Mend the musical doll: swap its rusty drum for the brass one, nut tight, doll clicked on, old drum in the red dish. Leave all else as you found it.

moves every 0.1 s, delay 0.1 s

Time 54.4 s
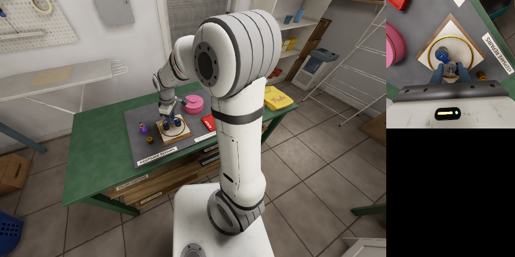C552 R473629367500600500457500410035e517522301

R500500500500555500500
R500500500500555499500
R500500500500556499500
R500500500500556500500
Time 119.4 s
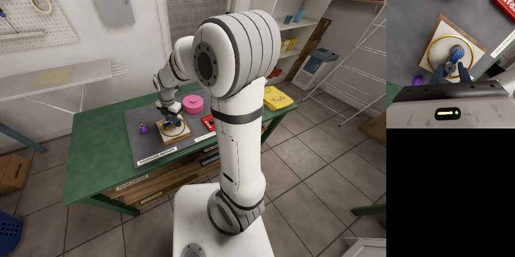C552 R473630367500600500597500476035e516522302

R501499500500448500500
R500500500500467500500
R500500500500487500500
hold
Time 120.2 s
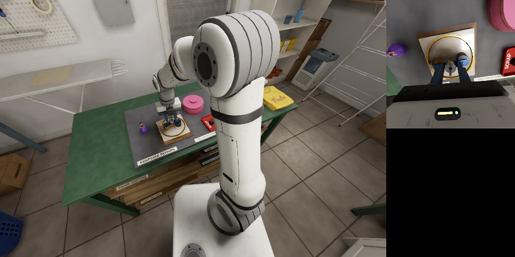C552 R473630367501600500593499536026e516522301

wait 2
R500500500500501500494
R500500500500508500500
R500501500500518500500
R500501500500534500500
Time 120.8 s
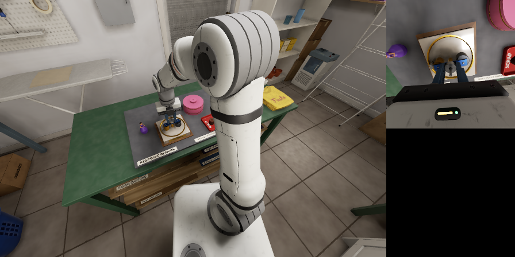C552 R473630367500600500596500528026e516522302

R500501500500547500500
R500501500500554500500
R500501500500556500500
R500501500500557500500
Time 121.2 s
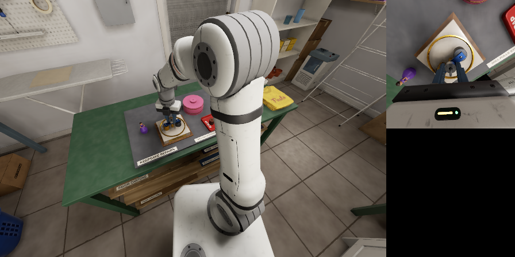C552 R473630367500600500593500463026e516522302

R500501500500557500500
R500501500500557499500
R500501500500557499500
R501501500500556499500
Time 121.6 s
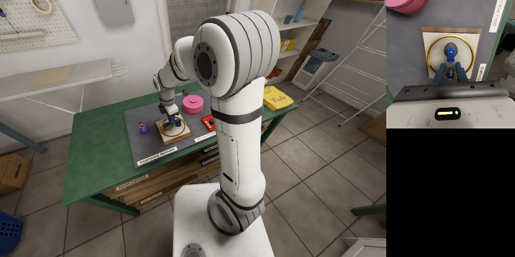C552 R473630367500600500536500407026e516522302

R500501500500556500500
R500501500500556500500
R501501500500556499500
R501500499500556499500
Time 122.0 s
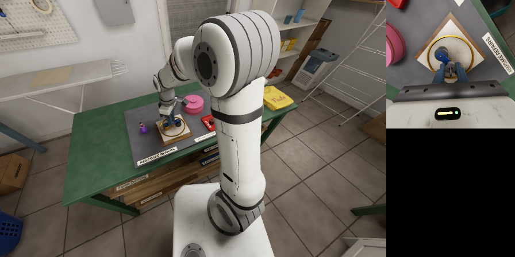C552 R473630367500600500457500410026e516522302

R500500499500557500500
R500500499500557500500
R500500499500556499500
R500500499500556499500
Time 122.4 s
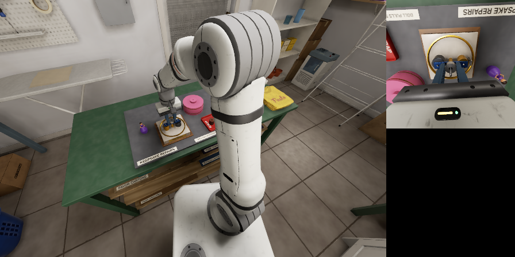C552 R473630367500600500405500470026e516522301

R500500499500556500500
R500500500500556500500
R500500500500556500500
R500500500500556500500
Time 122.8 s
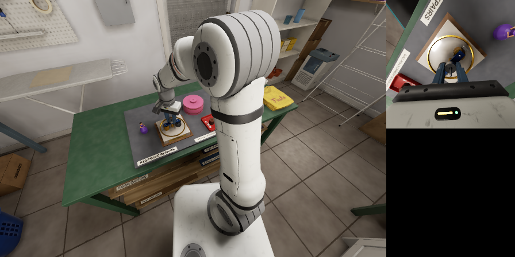C552 R473630367500600500413500548026e516522302

R500500500500556499500
R500500499500556499500
R500500499500557500500
R500500499500557500500
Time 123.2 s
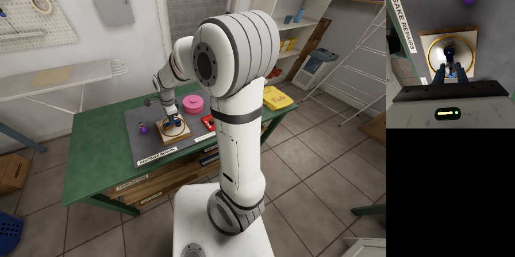C552 R473630367500600500475500597026e516522301

R500500500500556500500
R500500500500556499500
R500500500500552499500
R500500500500534500500
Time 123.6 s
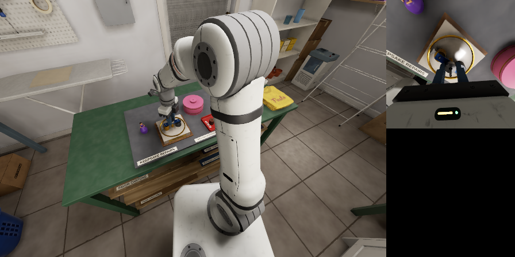C552 R473630367500600500553500585026e516522302

hold
hold
R500500500500500500500
hold
R500500500500500500510
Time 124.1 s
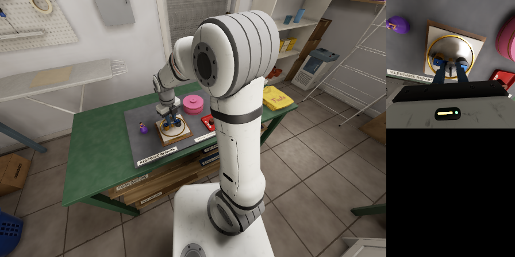C552 R473630367500600500569500572026e516522302

R500500500500500500509
hold
hold
R500500499500498500500
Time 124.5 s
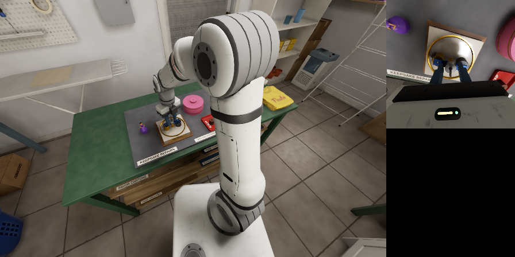C552 R473630367500600500569500572035e516522302

R500499499500492500500
R500499500500483500500
R500500500500467500500
R500500500500453500500
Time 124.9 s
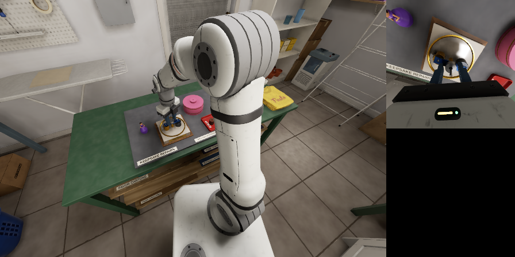C552 R473630367500600500548500588035e516522302

R500500500500445500500
R501499500500444501500
R501500500500444501500
R500500500500444500500
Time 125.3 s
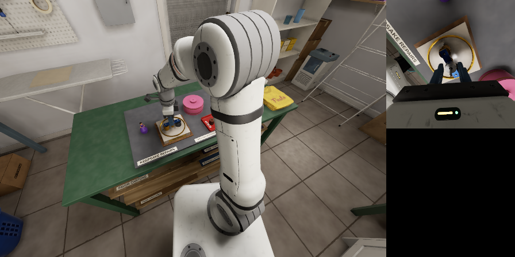C552 R473630367500600500471500596035e516522301

R499500500500444500500
R500500500499444500500
R501500500499444500500
R500500500500444500500
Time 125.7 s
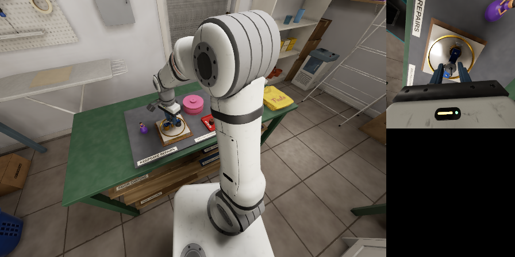C552 R473630367500600500410500544035e516522302

R500500500500444501500
R500499500500444501500
R500499500500444500500
R500500500500443500500
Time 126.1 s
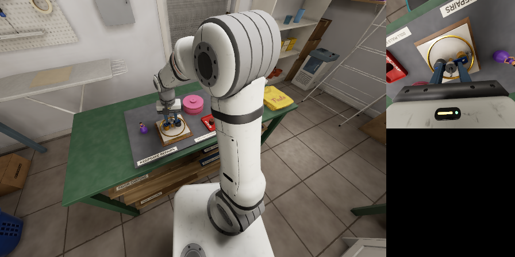C552 R473630367500600500406500466035e516522301

R500500500500443500500
R500500500500444500500
R500500499500444500500
R500500499500444500500
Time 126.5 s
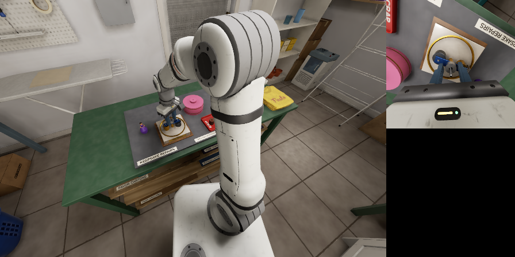C552 R473630367500600500461500408035e516522302

R500500500500444501500
R500500500500444501500
R500500500500444500500
R500499500500444500500
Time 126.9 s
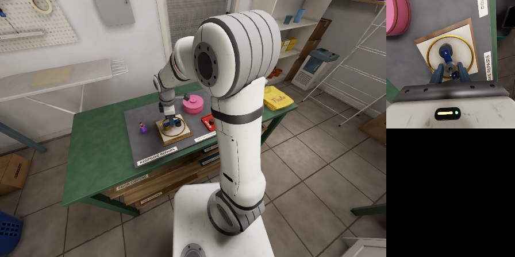C552 R473630367500600500540500408035e516522302

R500499500500444500500
R500500500500444500500
R500500500500444500500
R500500500500444500500
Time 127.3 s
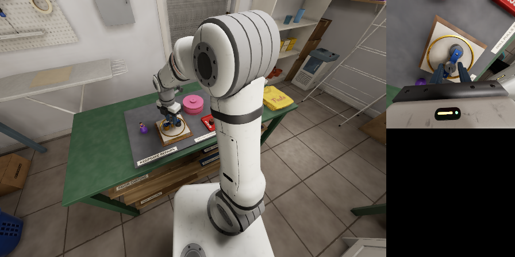C552 R473630367500600500594500466035e516522302

R500500500500444501500
R500500500500448501500
R500500500500466500500
hold
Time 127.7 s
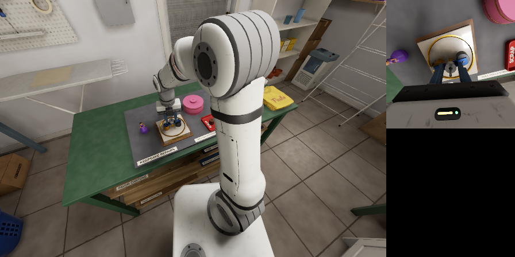C552 R473630367500600500594500534035e516522302

hold
R501499500500500500465
hold
R500500500
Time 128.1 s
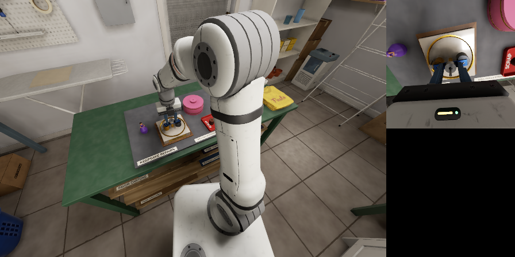C552 R473630367500600500593500536034e516522301

hold
hold
hold
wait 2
R500500500500508500500
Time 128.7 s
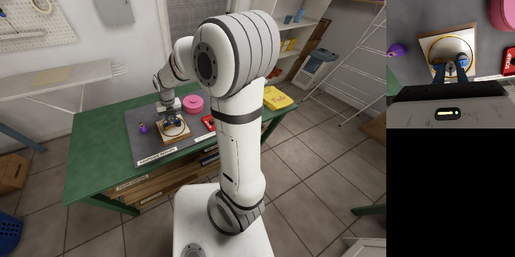C552 R473630367500600500593500536026e516522302

R500501500500517500500
R500501500500526500500
R500501500500533500500
R500501500500537500500
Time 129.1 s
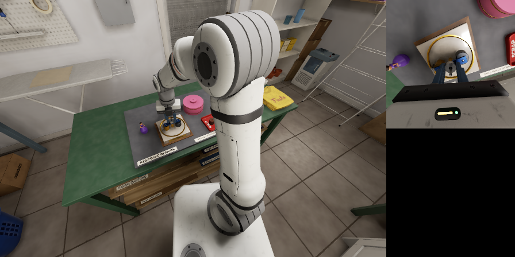C552 R473630367500600500600500502026e516522302

R500501500500538500500
R500500500500538500500
R501500500500538500500
R501500500500538500500
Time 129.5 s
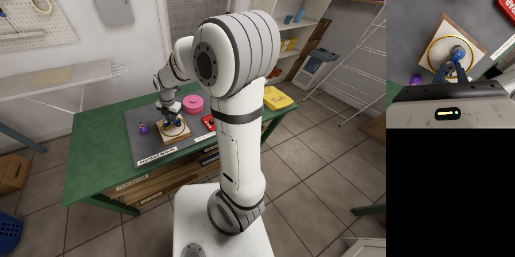C552 R473630367500600500586500449026e516522301

R501500500500537499500
R501500500500537499500
R501500500500537499500
R501500500500537499500
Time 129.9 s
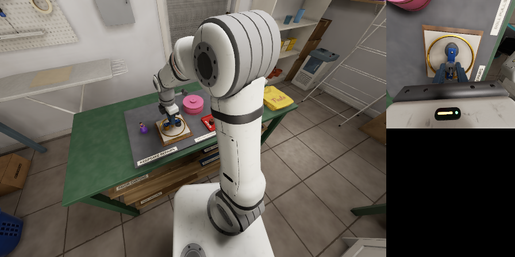C552 R473630367499600500548500412026e516522302

R501500500500537499500
R501500500500538500500
R500500499500536500500
R500500499500528500500
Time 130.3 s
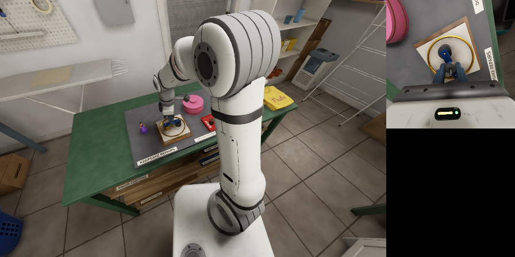C552 R473630367500600500498500400025e516522301

R500500500500489500500
hold
hold
hold
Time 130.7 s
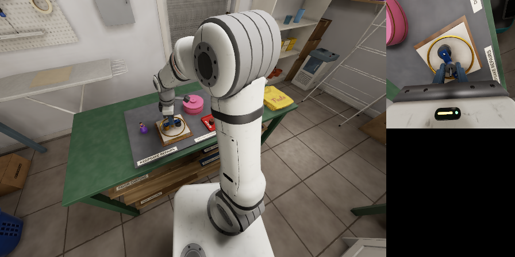C552 R473630367500600500507500400025e516522301

hold
R500500500500499500510
hold
hold
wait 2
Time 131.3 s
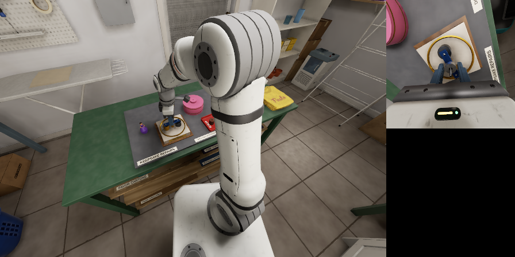C552 R473630367500600500507500400035e516522301

hold
R500497500
R501491501
R503487503500499499531
R505486506500496498500
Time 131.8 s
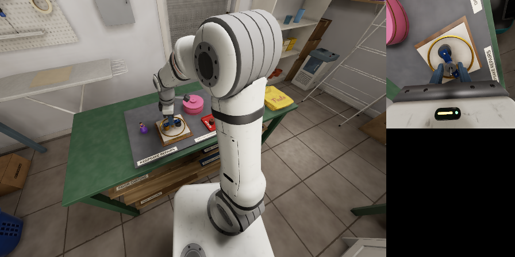C552 R473628367500600500507500400035e517522301

R507487509500491496500
R510490511501487494500
R511493513502485492500
R512494515502484491500
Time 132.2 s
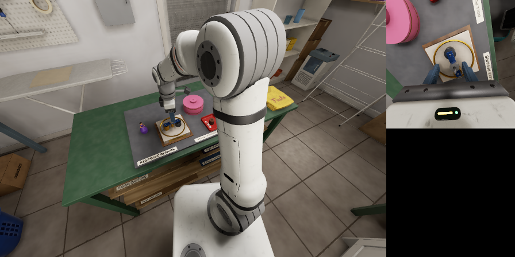C552 R477623371506600502522500402065e517522301

R513493516502483492500
R514493516503483492500
R514492517504484492500
R513492517504484492500
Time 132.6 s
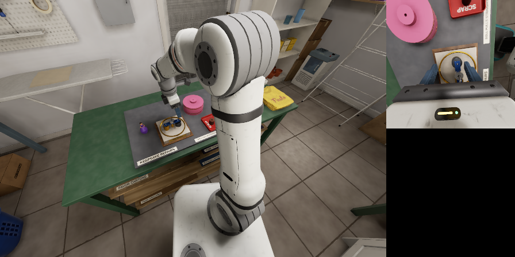C552 R482620378517598509545500410066e516522303

R513493517504484493500
R512492517505483493500
R512492518506483494500
R512492518506484494500
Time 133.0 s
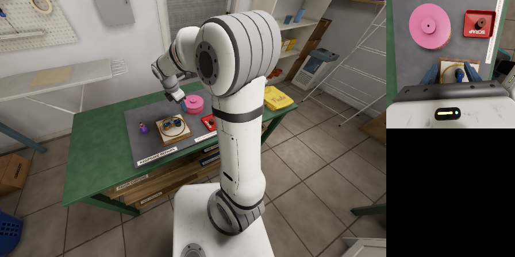C552 R487617385524595520565500424066e517522302

R512493517506484494500
R511493517507484494500
R510493516507483495500
R508494515507483495500
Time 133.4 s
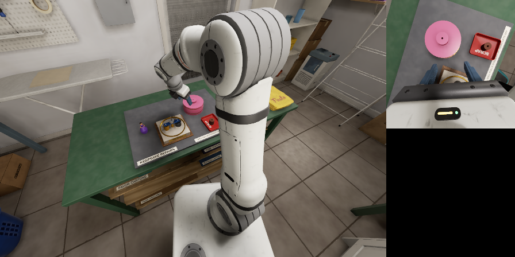C552 R492614393525590535581500441066e520521300

R507497513507484496500
R505498512508484496500
R508502515507487497500
R512511522
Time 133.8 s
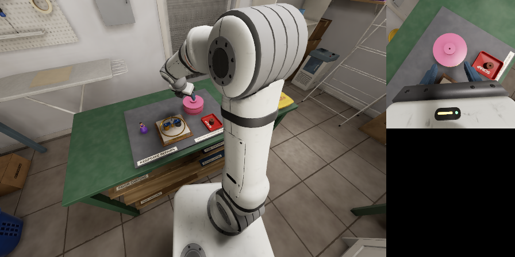C552 R495613398521584549592499462066e522520298

R513517525501498500500
R509516519
R505510509
hold
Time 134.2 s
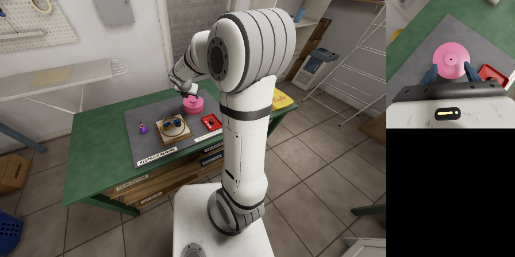C552 R499619407519583552594500465066e521522305

hold
hold
hold
hold
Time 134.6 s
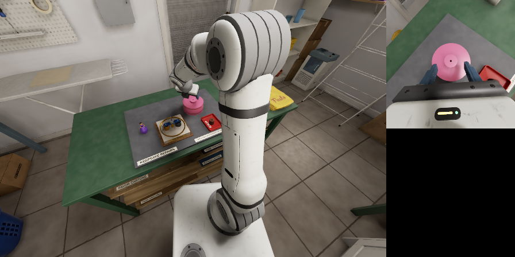C552 R499620407519583552594500465066e521522305

R501503502500500500494
R502508504
R503514508
R504518511
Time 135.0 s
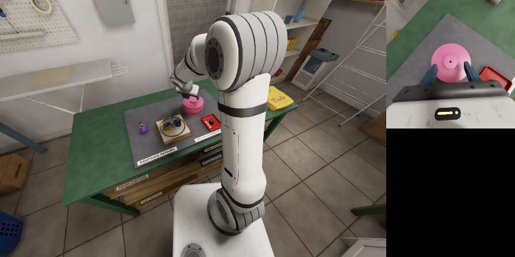C552 R500623409520583552594500465060e520524308

R504517511500501500500
R504514509
R503510506500500500500
R502507505
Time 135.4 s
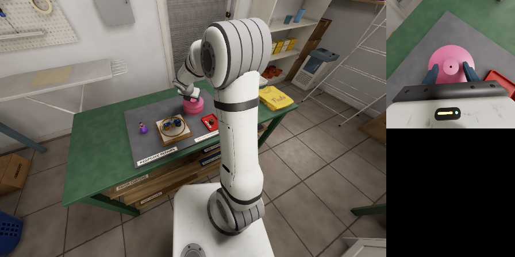C552 R502629413520583551593500464060e519526313

R501504503
hold
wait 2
R499500500500500500476
hold
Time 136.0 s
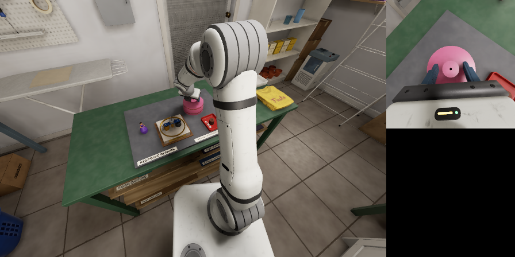C552 R502630414520583551594500465060e519527314

hold
hold
hold
hold
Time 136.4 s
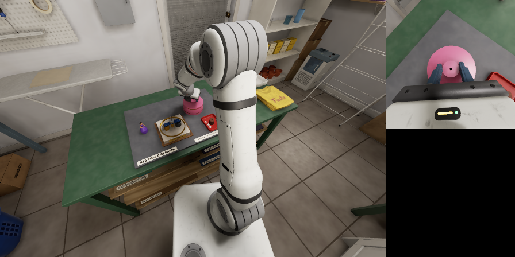C552 R502630414520583551594499465041e519527314

R500499499
R500493499500500500493
R500484499
R497471495
R493462488500499500504
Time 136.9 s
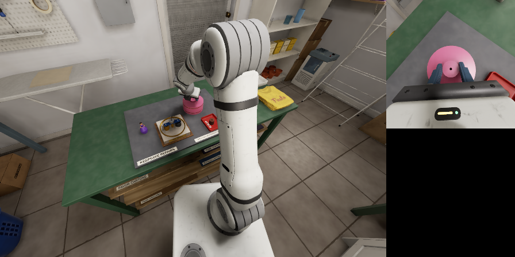C552 R502626413520584551593499464041e520525311

R485460477500496500500
R478465467500492500500
R473473460500490500500
R471478457500490500500
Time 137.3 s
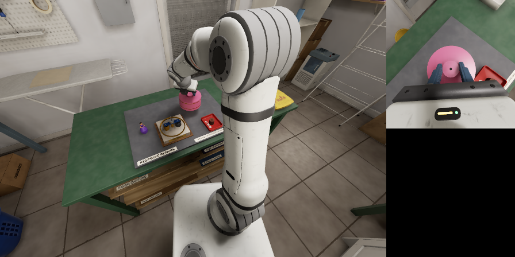C552 R495611403516583553596499472041e523519296

R471481455500490501500
R470481455499490501500
R471481455499491500500
R471483457500491500500
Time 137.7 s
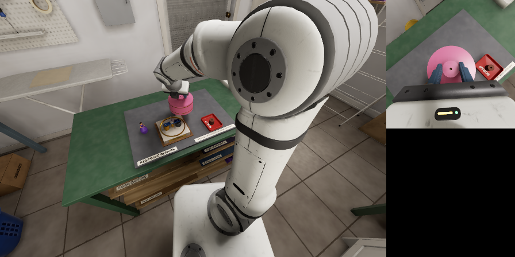C552 R482602384508583555599500486041e528516282

R476488463500492500500
R482496472499493500500
R489511484
R494524493
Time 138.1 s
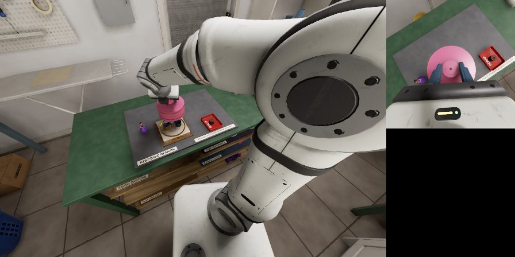C552 R473599370502584555600500497041e531515276

R498533498
R500533499
R501527499
R500519500
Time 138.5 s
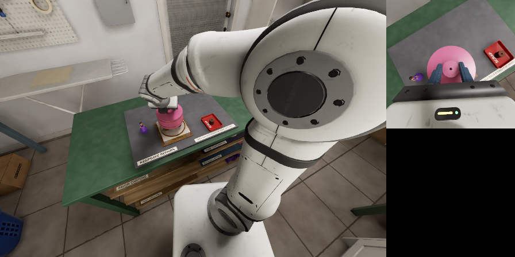C552 R473612369502584555600500497041e527516280

R500510500
hold
hold
hold
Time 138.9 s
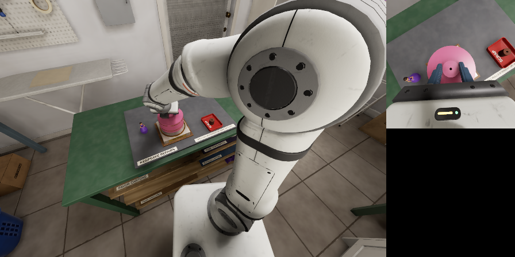C552 R473616369502584555600500497041e526516281

hold
R500501500501500501500
R501504499
R501505499
R501506500
